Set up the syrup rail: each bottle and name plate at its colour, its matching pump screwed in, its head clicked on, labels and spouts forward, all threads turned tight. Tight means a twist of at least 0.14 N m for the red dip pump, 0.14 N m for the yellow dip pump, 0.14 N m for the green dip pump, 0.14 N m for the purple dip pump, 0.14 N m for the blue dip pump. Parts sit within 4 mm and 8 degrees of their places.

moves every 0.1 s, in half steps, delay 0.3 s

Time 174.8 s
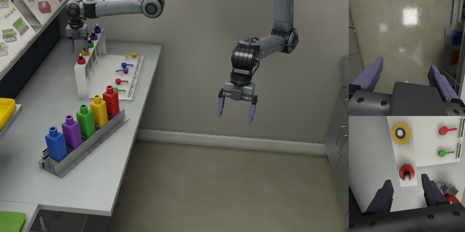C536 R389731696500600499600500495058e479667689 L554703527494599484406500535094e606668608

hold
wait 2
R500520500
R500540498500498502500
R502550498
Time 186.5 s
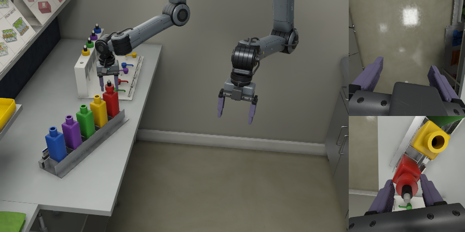C536 R431744635500600500404500473053e504669670 L554703527494599484406500535094e606669608

R500500500500400500500
R500500500500400498500
R498500500500400498500
R498500500498400500500
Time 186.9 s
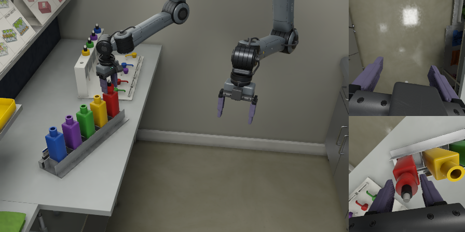C536 R431744635500600501450500414053e504670680 L554703527494599484406500535094e606669608

R500500500498400500500
R500500500500400500500
R500500500500400500500
R500500502500400500500
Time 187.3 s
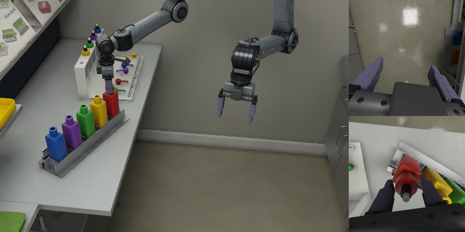C536 R431744635500600500525501403053e503671685 L554703527494599484406500535094e606669608

R500500500500400498500
R500500498500400498500
R498500498500400500500
R500500502500400500500
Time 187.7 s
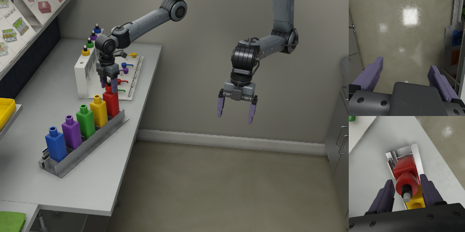C536 R431744635499600501585501448053e502671689 L554703527494599484406500535094e606669608

R500500500500400498500
R500500500500400498500
R498500500498400500500
R500500500500412500500
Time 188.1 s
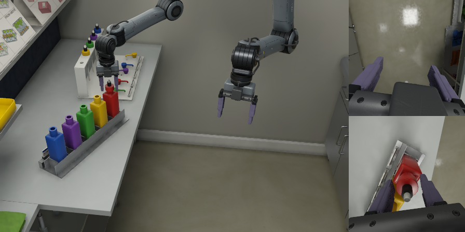C536 R431744635499600501597500523053e497671691 L554703527494599484406500535094e606669608

R500500500500434498500
R500500498500462498500
R502500500500486500500
R500500500
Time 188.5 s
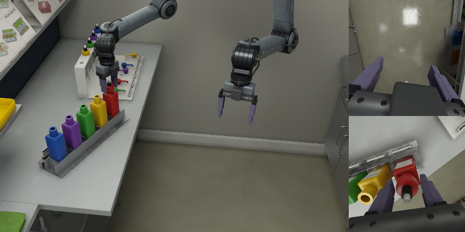C536 R431744635499600501557500582053e490670693 L554703527494599484406500535094e606669608

hold
R500500500500500500460
R500500500500500500460
R500500500500500500460
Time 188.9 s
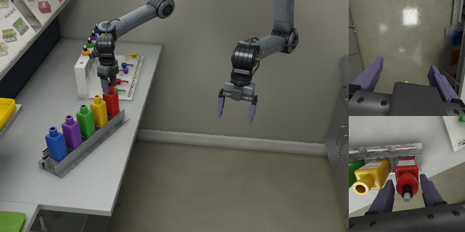C536 R431744635500600500541500591053e488669694 L554703527494599484406500535094e606669608

hold
R500500500500500500460
hold
hold
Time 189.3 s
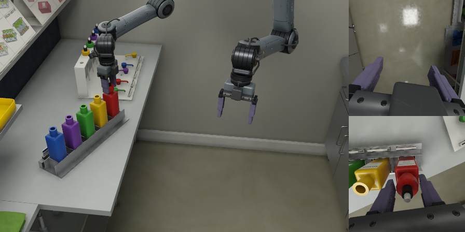C536 R431744635500600500541500591042e488669694 L554703527494599484406500535094e607669608

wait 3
R500500500500528500500
R500500500500558500500
R500500500500580500500
R500500500500594500500
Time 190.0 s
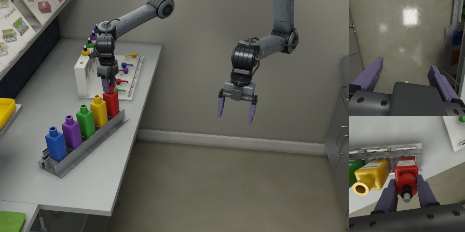C536 R431744635500600500544500590039e488669694 L554703527494599484406500535094e607669608

R500500498500600500500
R500500500498602500500
R500500500498602500500
R500500498500600500500
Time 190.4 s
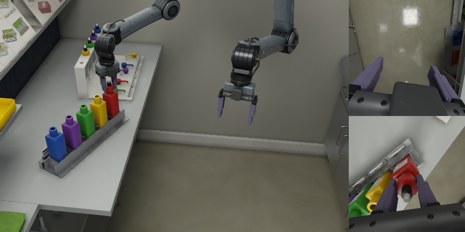C536 R431744635500600501589500546039e494670691 L554703527494599484406500535094e607669608

R500500498500600500500
R500500498500600502500
R500500498500600502500
R500500498500600502500
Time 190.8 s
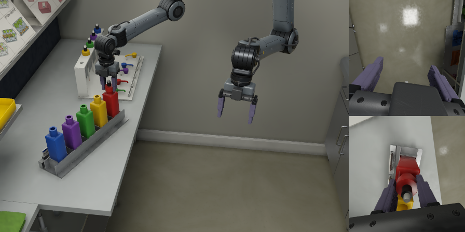C536 R431744635500600501595500470039e500671689 L554703527494599484406500535094e607669608

R498500500498600502500
R498500500498600502500
R498500498500600500500
R498500498500600500500
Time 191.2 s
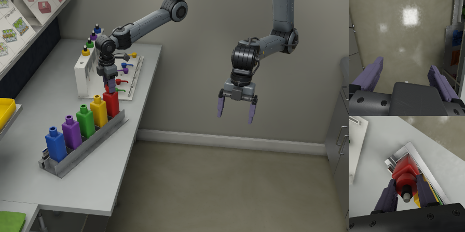C536 R431744635500600501547500412039e503671687 L554703527494599484406500535094e607669608

R500500498500600502500
R500502500500600502500
R498500500500602500500
R498500500500602500500
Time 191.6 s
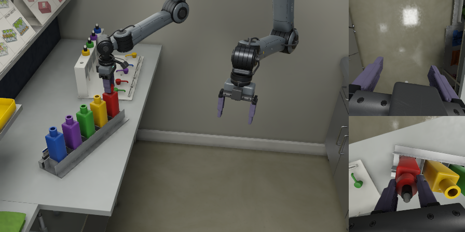C536 R431745635501600500472500404039e504671682 L554703527494599484406500535094e607669608

R500502498500600502500
R500502498500596502500
R500500500500576500500
R500500500500552500500e501494478
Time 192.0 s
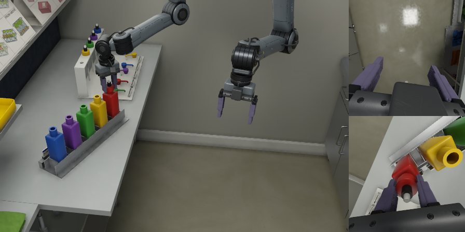C536 R431745635500600500413500452039e504670675 L554703527494598484406500535094e607669608

R500500500500526500500
R500500498500508500500
hold
hold
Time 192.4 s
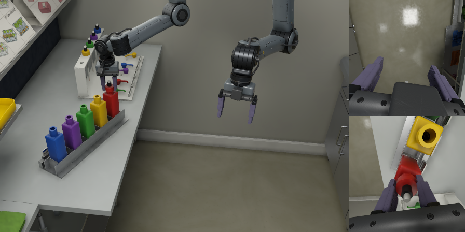C536 R431745635500600500400500501039e504668667 L554703527494599484406500535094e607669608

R500500500500498500513
hold
hold
hold
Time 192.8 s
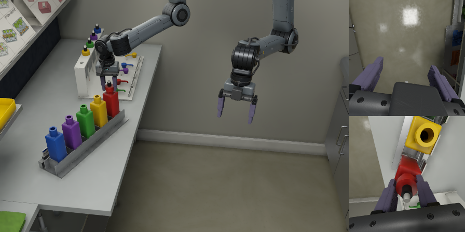C536 R431745635500600500400500502039e504668667 L554703527494599484406500535094e606668608

hold
hold
R498500500500486500500
R498500500500458500500
R500500500500432500500
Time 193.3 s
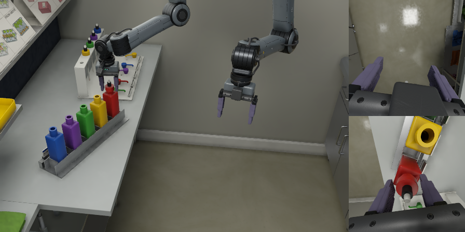C536 R431745635500600500400500501052e504668667 L554703527494599484406500535094e606668608

R502500500500412500500
R500502500500402500500
R498500500500400500500
R500500500498400500500
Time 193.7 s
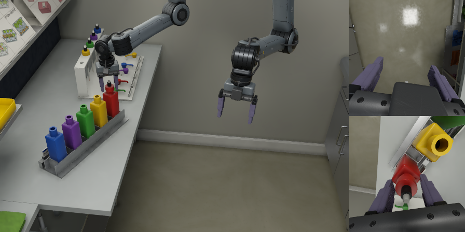C536 R431745635500600500407500464052e504669671 L554703527494599484406500535094e606668608

R500500500498400500500
R500500500500400500500
R500498500500400500500
R500500500500400498500
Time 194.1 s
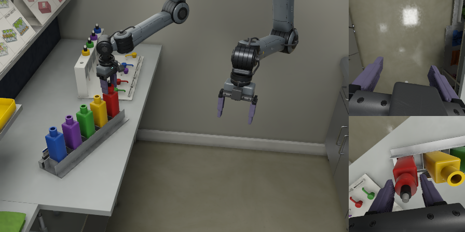C536 R431745635500600500458500409052e504670680 L554703527494599484406500535094e606668608

R500500502500400498500
R500500500498400500500
R500500500498400500500
R500500500500400500500
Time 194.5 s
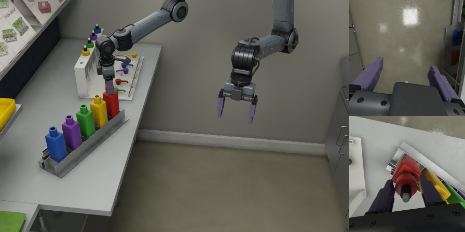C536 R431745635500600501534501406052e503671685 L554703527494599484406500535094e606668608

R500500500500400500500
R500500500500400500500
R500500500500400498500
R500500500500400498500
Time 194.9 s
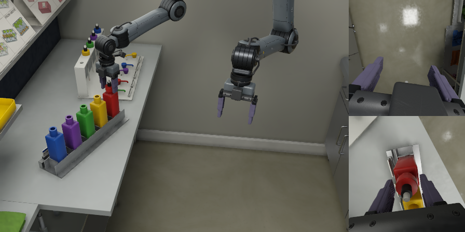C536 R431745635500600500590501457052e501671689 L554703527494599484406500535094e606668608

R498500500500400500500
R498500500500400500500
R500500500500400498500
R500500500500412498500
